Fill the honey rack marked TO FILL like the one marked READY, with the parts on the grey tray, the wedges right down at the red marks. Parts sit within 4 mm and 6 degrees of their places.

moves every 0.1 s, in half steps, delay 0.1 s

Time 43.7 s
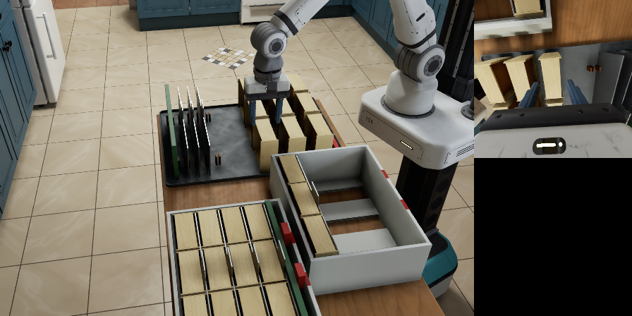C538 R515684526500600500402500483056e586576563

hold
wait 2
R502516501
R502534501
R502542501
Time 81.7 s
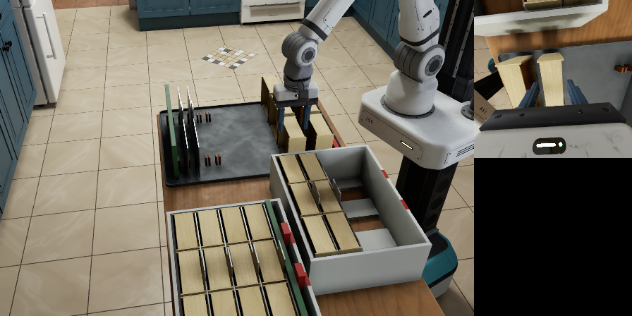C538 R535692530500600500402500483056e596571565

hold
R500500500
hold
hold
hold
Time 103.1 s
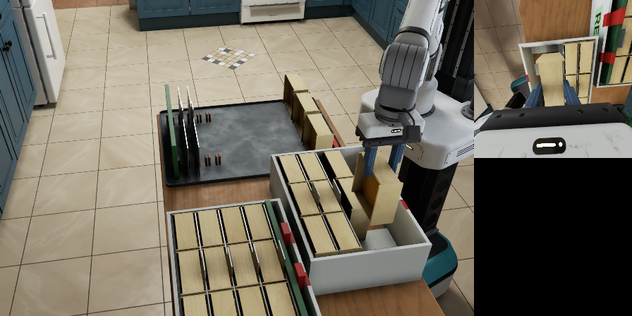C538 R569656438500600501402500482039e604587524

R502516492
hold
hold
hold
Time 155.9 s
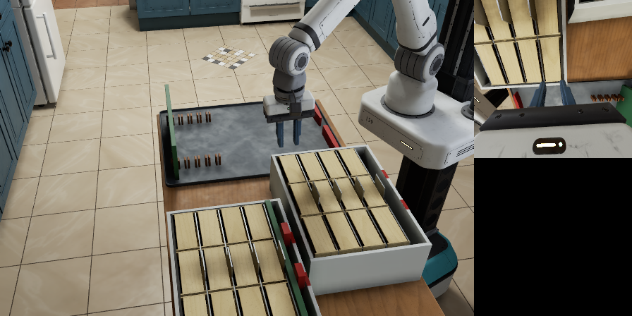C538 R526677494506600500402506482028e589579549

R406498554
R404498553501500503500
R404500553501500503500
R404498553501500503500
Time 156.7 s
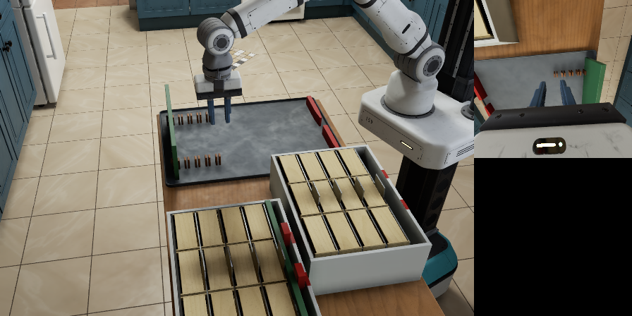C538 R483676517503600500402503482028e565592555

R406498554
R404498553501500503500
R405500551
R421498544
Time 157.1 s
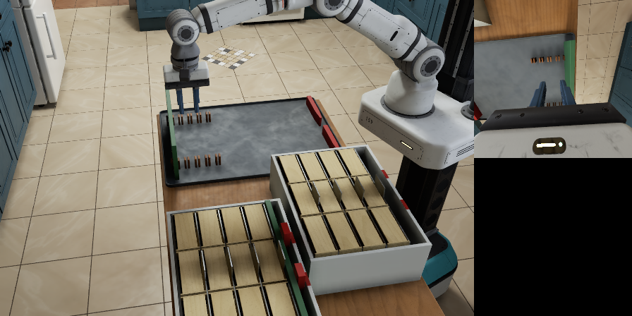C538 R462676529501600500402501482028e552606558

R439498534499500502500
R463498520
R483500509
hold
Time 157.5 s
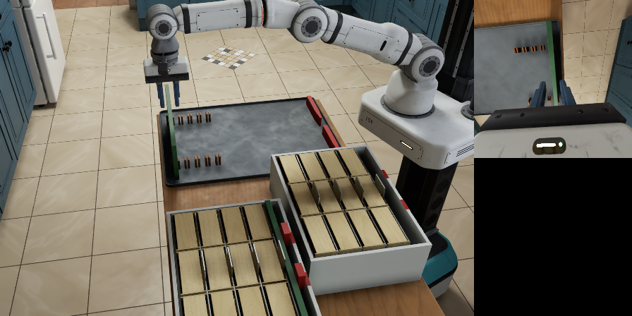C538 R451676535501600500402501482028e540625561

R500498500
hold
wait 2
R500512500
R499528502
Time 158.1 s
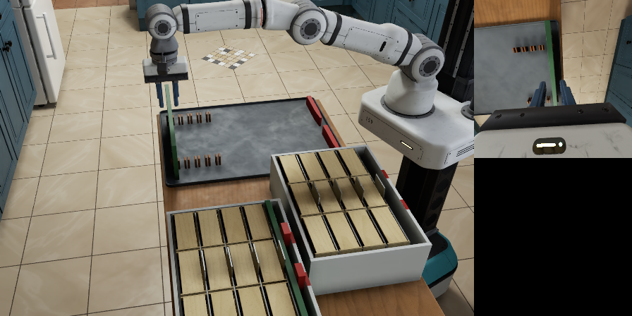C538 R451676535500600500402500482028e540626561

R499546502
R500556500
R500548500501502503500
R500530500501502503479
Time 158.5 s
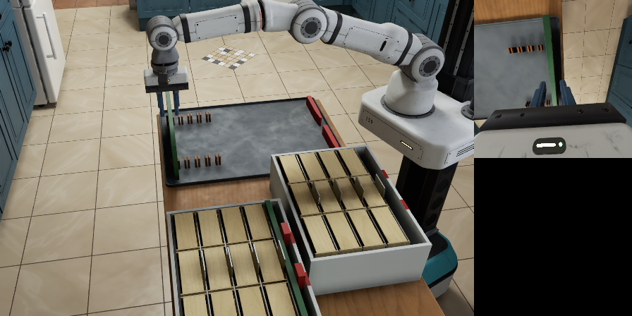C538 R451685535500600500402500482028e540625561

R500514500500500500500
R500508500
hold
hold
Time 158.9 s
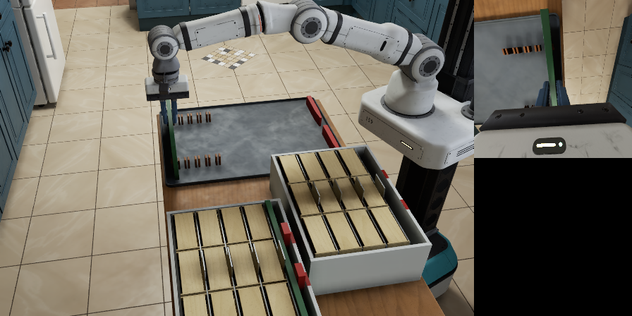C538 R450690535500600500402500483012e540625561

hold
hold
hold
R500480500
R501456498
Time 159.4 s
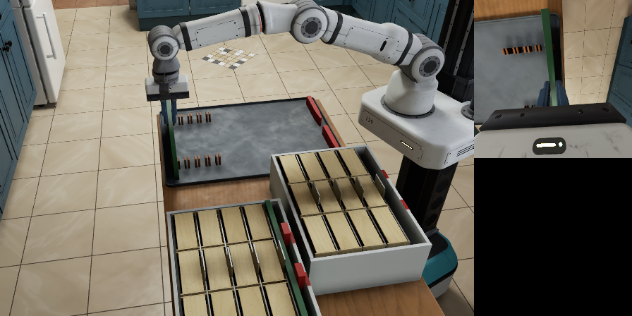C538 R451690535500600500402500483011e540625561

R506432497
R516420493
R532410481
R548406473
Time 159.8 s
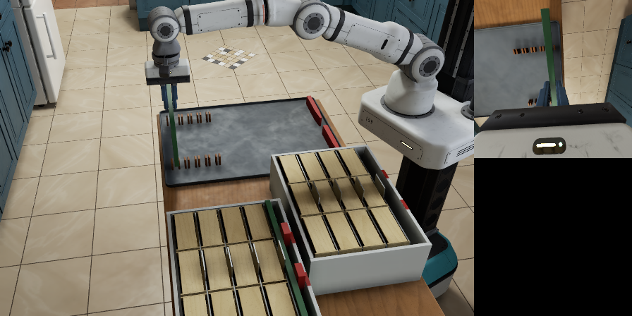C538 R453675534500600500401500483011e541622560

R556406468
R558408469
R560414465
R567422460
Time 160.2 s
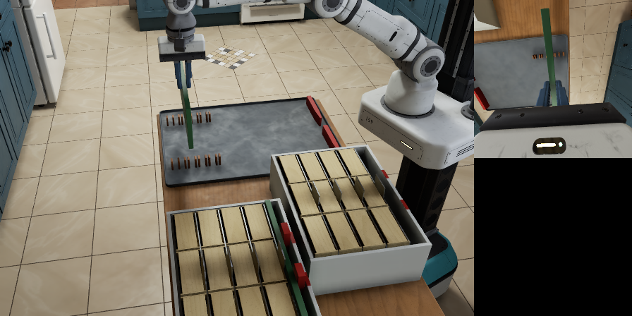C538 R464655527500600500401500483011e551607558

R578442453
R588462449
R592482445
R596492443
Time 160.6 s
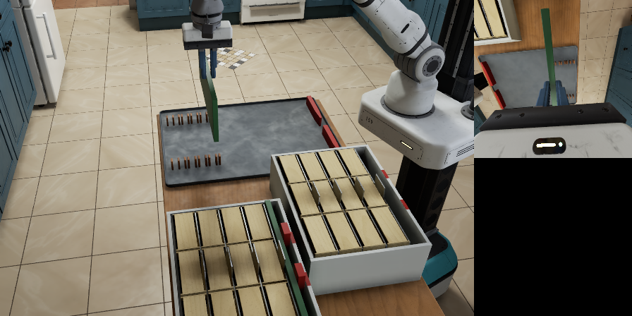C538 R482645516500600500401500483011e565592556

R596498443
R596498443
R595498444
R593498443
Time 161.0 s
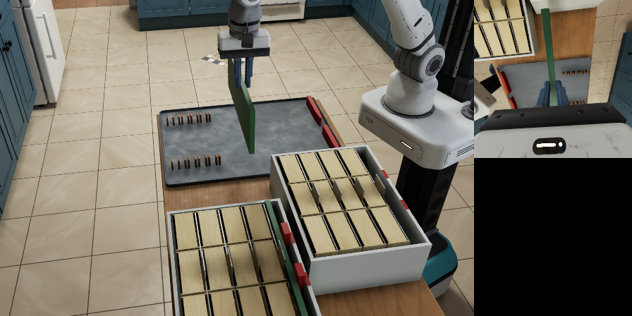C538 R503644504500600500401500483011e580581555

R595498444
R595498444
R595498444
R594498442
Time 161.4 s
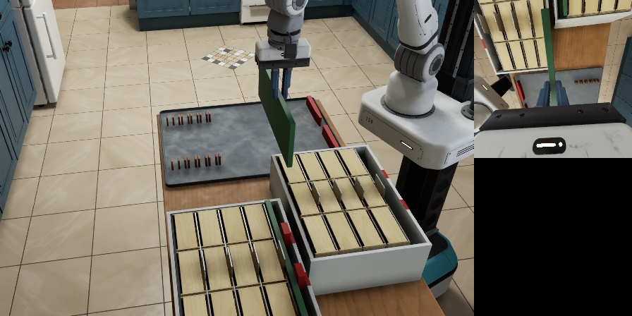C538 R524644492500600500401500483011e593575554

R594498442
R595498444
R595498444
R593498443
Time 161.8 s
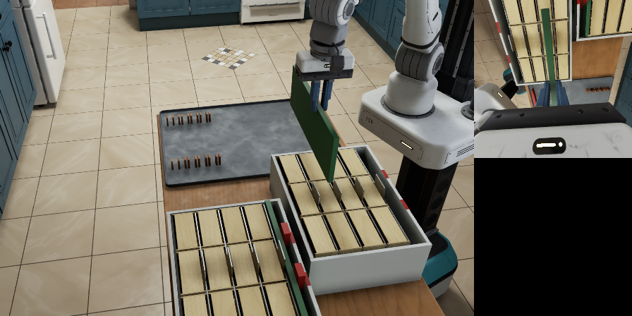C538 R545644480500600500401500483011e602573552

R594500442
R596500443
R595500444
R592502445
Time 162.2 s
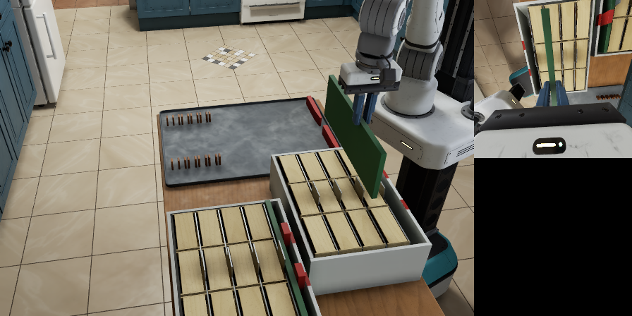C538 R566645467499600501401500483011e609572549

R587518446498498499500
R577534452
R553548468
R528550484
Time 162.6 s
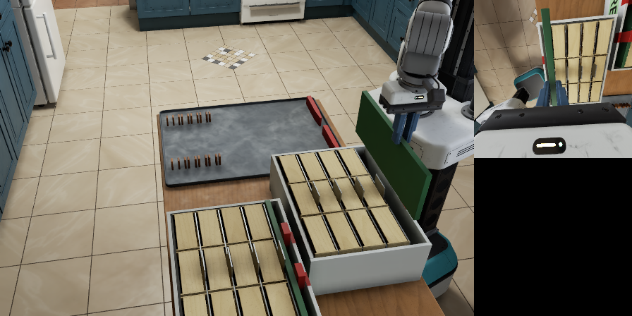C538 R584650457500600500402499482011e614573544

R510536494
R503518499
hold
hold
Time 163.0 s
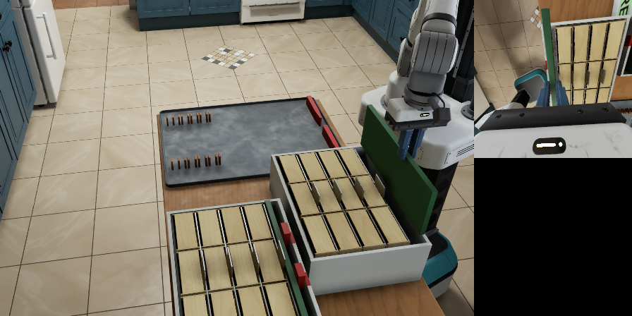C538 R586657456500600500402500482011e615574542

hold
R500498500502500501500
hold
hold
R501514503
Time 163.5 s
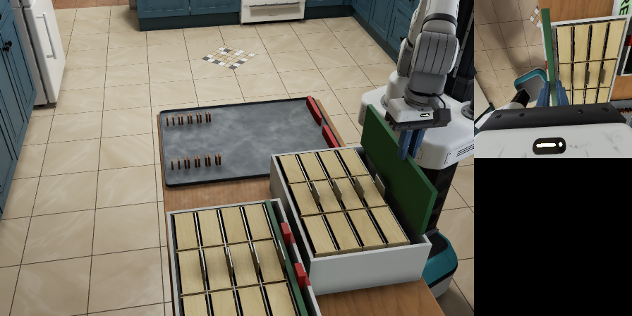C538 R586657455499600500402500482011e615574541

R501532505500502500500
R501552503
R501570503
R500590500
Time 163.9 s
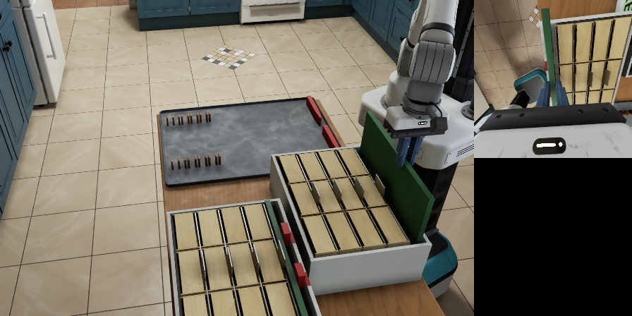C538 R586664456499600500401499483011e614575540

R498596499
R494576499
R488546500
R487520499
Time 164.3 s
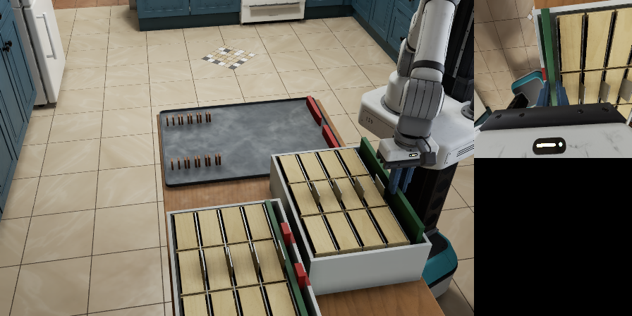C538 R586683456500600500401500483011e612579534

R487506499
R491504499
R496510500500500500510
R500508500502500501506
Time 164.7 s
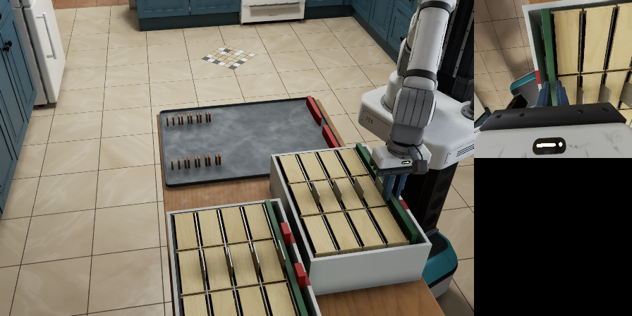C538 R583686456500600500401500483011e610580532

R500504500
hold
hold
hold
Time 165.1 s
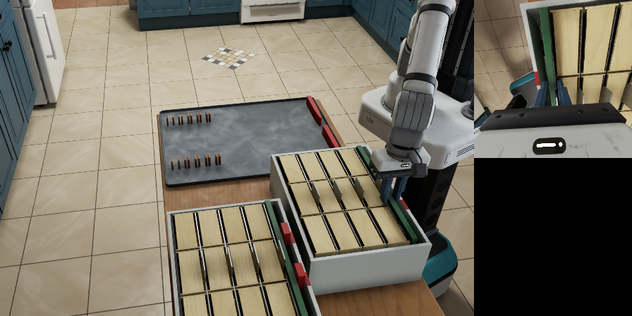C538 R583687455499600501401500483017e610581531

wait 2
R502480501
R501460503
R500440504497500501500
R498436508497500501503
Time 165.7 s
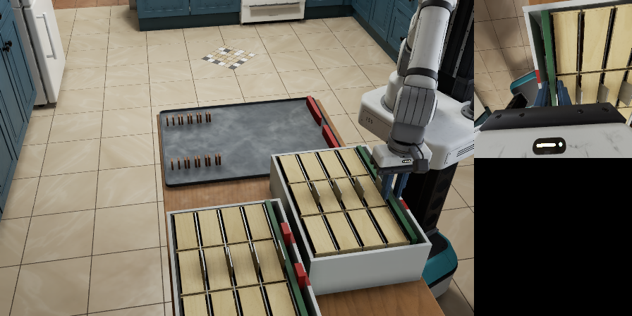C538 R583683456499600501401500483017e611579533

R494452531494500499500
R487478557490500497500
R481500579488500497500
R481514593485498498500
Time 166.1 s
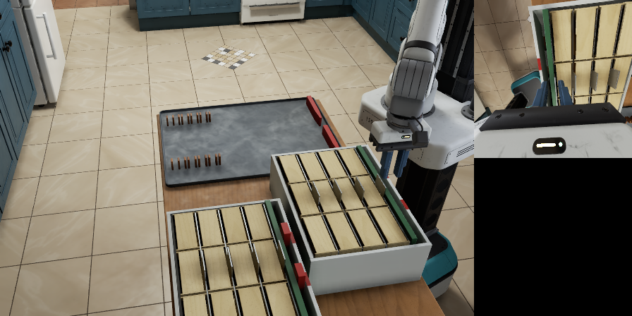C538 R581673462500600496401500483020e613574543

R479520599483500497500
R478520601483500497500
R479520599483500497500
R479520599483500497500
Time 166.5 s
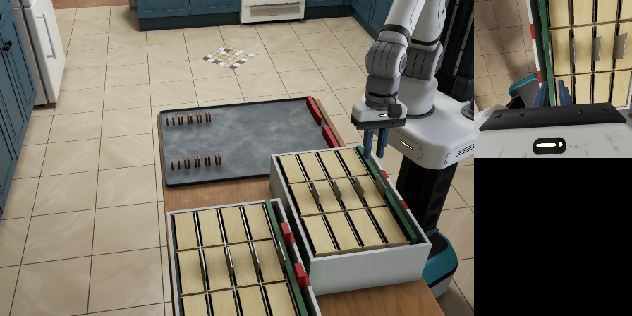C538 R576677483503599483401500483020e615567560

R478520601483500497500
R477520598483500497500
R477520598485500498500
R479520599485498498500
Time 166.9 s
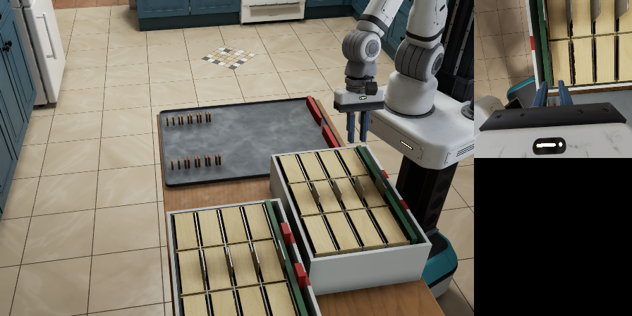C538 R571681504505595470401500483020e618564573

R479520599482498499500
R479520599483500497500
R479520599485500498500
R479520599485498498500
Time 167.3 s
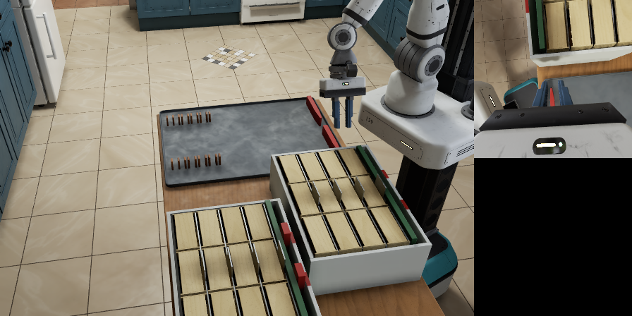C538 R567686526507590457401500483020e619564579

R482520598483498497500
R484520599484498495500
R484520599484500495500
R484518602483500497500
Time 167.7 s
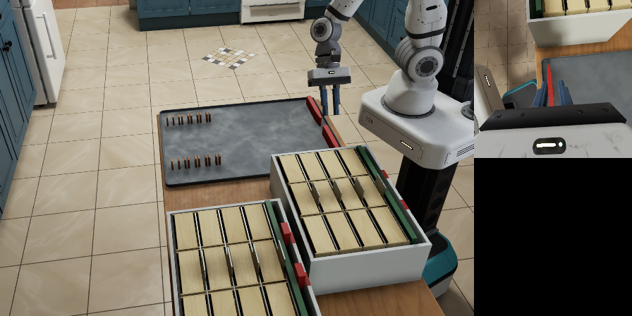C538 R562690548509584446401500483020e612565583

R484518602483498497500
R487520601484498495500
R487520601484498495500
R489518602483498497500
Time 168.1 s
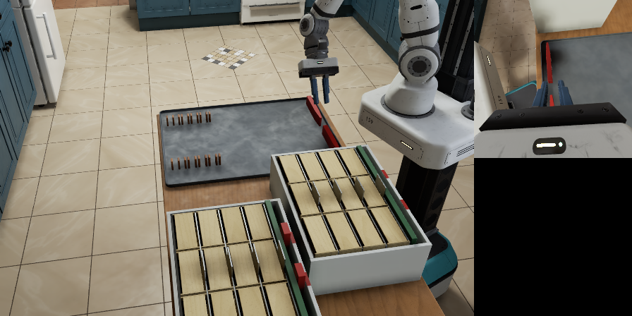C538 R559694570511575435401500484020e598569594

R491518603483498497500
R490518601484498495500
R490516585487498495500
R494512566490498497500
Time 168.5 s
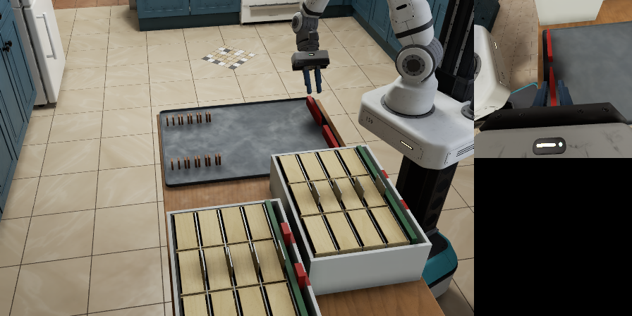C538 R556697591512566426401499484020e588577612

R496508539
R498504520498498499500
hold
R499500502500500500500
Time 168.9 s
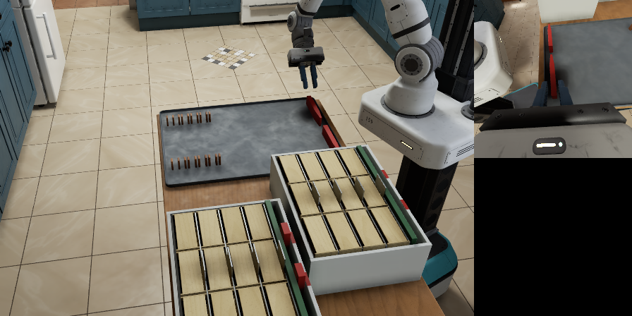C538 R555699601514562423402500483020e584581619

R500500500
hold
hold
R500522500
R499544502
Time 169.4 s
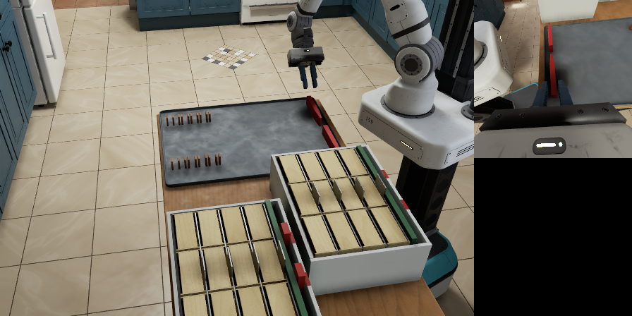C538 R555699601513562423402500483020e584581620

R498554503
R501552503500500500487
R502536501
R500518500
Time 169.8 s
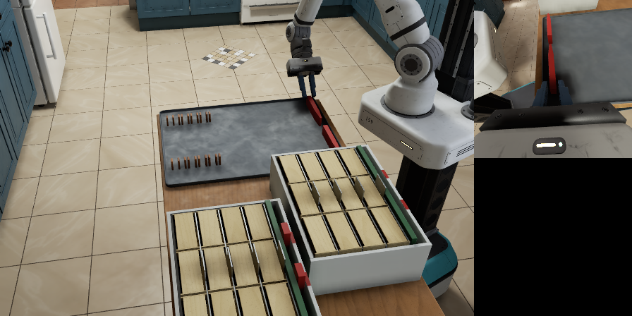C538 R555710602514562422402500483020e578588625

R500506500
hold
hold
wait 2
R500486500504502500500
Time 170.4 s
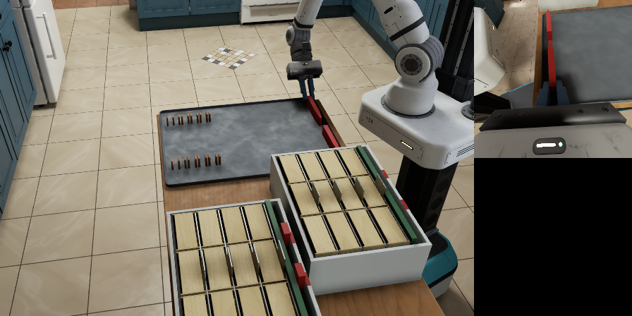C538 R555712602513561422402500483013e577589626

R500462500511502502500
R500428500515500502500
R500404500520498502500
R500394500521498503500
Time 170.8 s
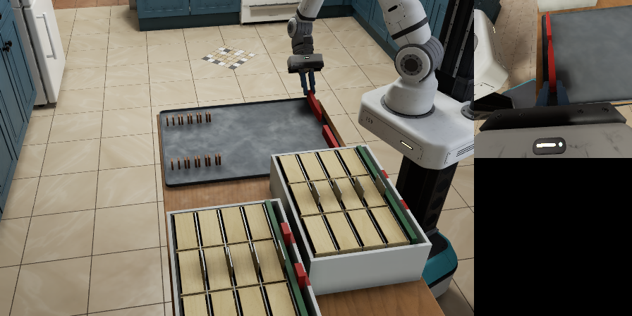C538 R555704602512567426401500484013e584582619

R502392497521500503500
R501394494521500503500
R500394488523500504500
R498396483525500505500
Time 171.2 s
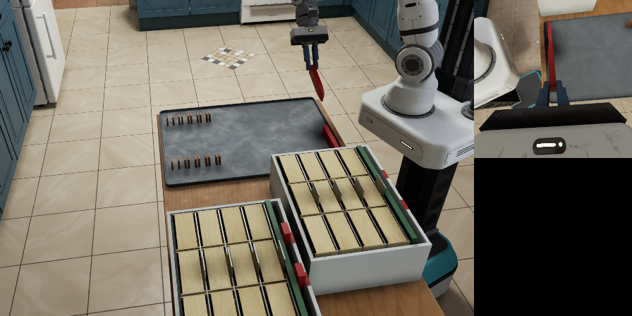C538 R555680601511579439401500483013e604568601

R500398477526500503500
R500404465526500503500
R499414451526500503500
R501438431523500504500
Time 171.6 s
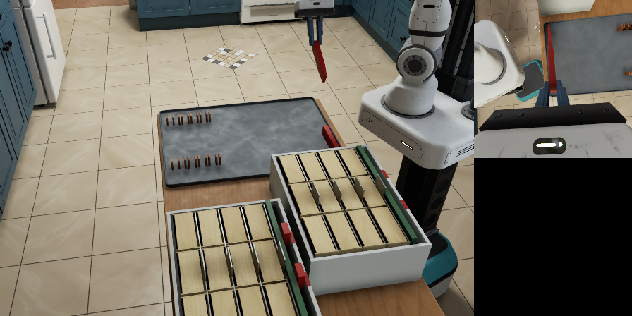C538 R555658596507590456401500483013e626563586

R500462417523500504500
R503484404521500503500
R505496396519500504500
R508502396517500503500
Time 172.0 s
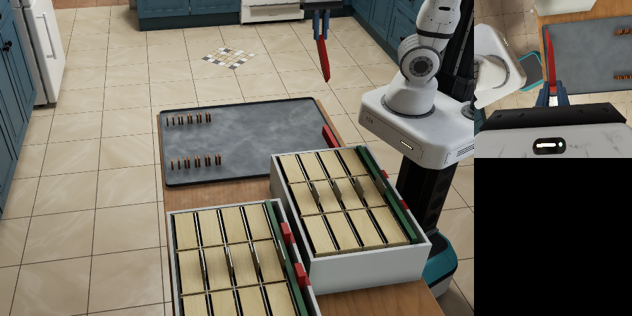C538 R556649579505596474401500483013e641564583

R509502397517500503500
R512502396519500504500
R515502395520500502500
R519502395518500501500
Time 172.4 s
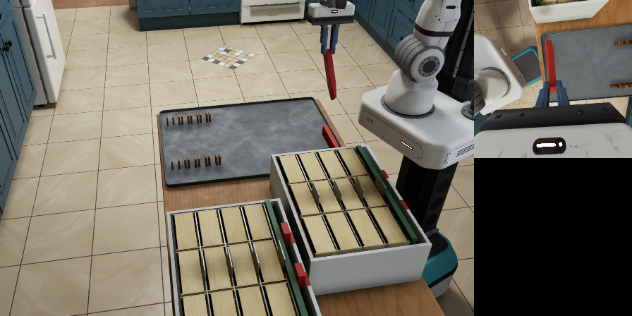C538 R558649556502599489402500483013e643564588

R521502397518500501500
R524502396520500502500
R527502395520500502500
R528502396518500501500
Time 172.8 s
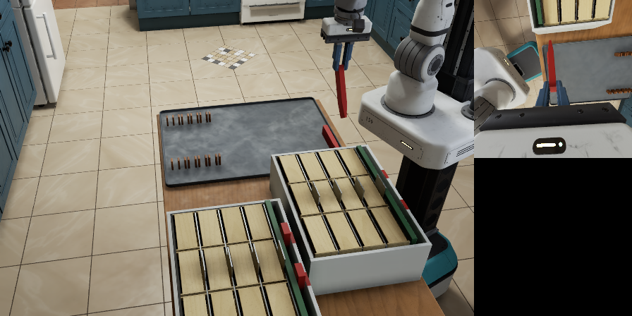C538 R563649534499600504401500483013e634563587

R529502399518500501500
R529502399520500502500
R527502398520500502500
R527502398520500502500
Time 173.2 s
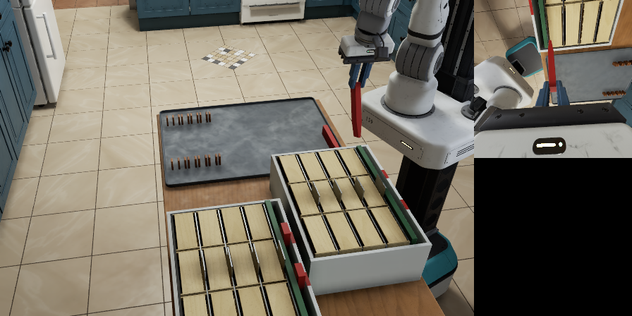C538 R570648512496598519401500483013e623564574

R529500399520500502500
R529498399520500502500
R529498399520500502500
R529500399520500502500
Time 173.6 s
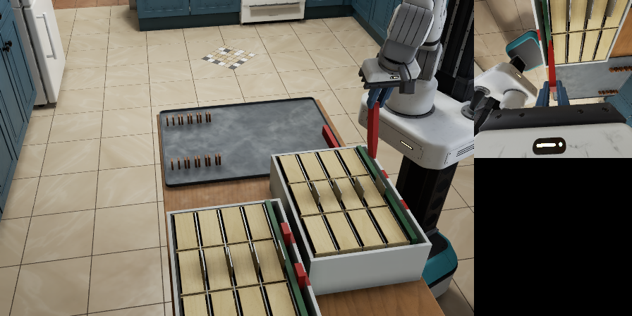C538 R576648490494594534402500483013e616569553

R531500400521500503500
R531498400521500503500
R530500402520500502500
R522508418515500502500
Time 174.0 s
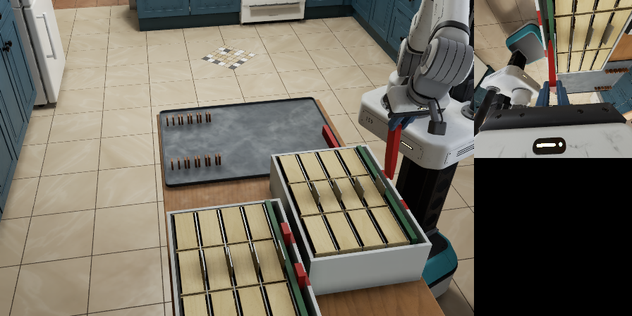C538 R583648468492587548402500483013e613582528

R516516440511500502500
R509516468506500501500
R502512489
R500506500
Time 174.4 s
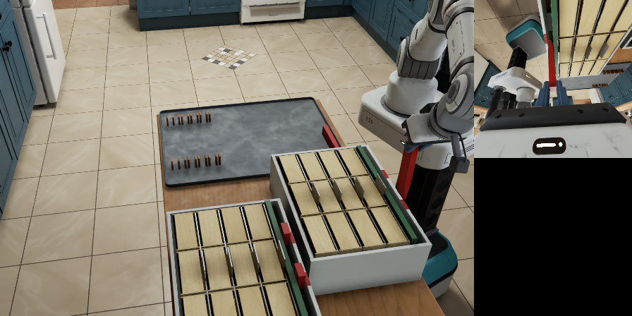C538 R588651454490582556401500483013e613596512

hold
R500500500
hold
hold
hold
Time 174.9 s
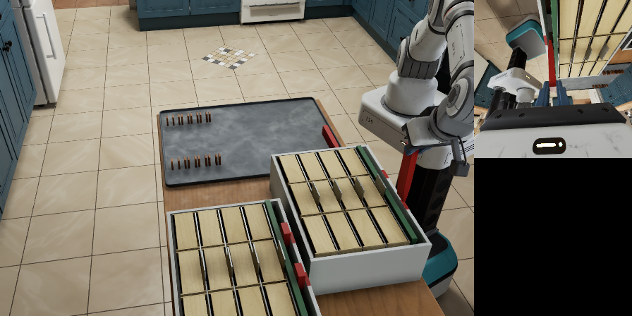C538 R588651454490582556402500483013e613596512

R500514496504498500500
R501532491509498501500
R502546489511500502500
R500552493509500501500
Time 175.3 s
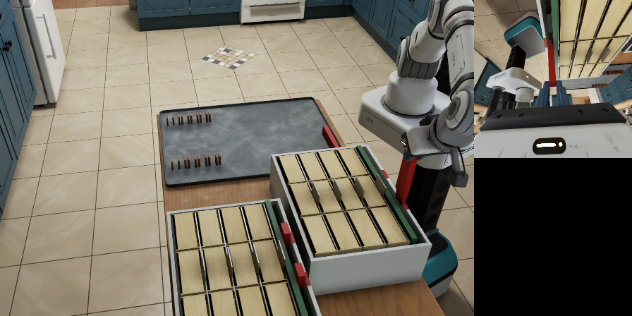C538 R588656452490580559402501482013e613599510

R498554499
R498556499
R498560499
R500566500
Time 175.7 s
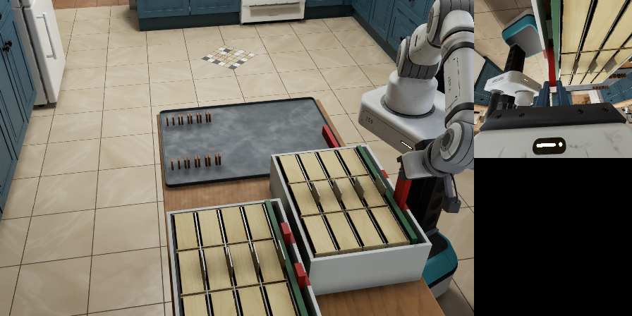C538 R587668452489578562402501482013e612604506

R500562500
R500552500
R500538500
R500526500
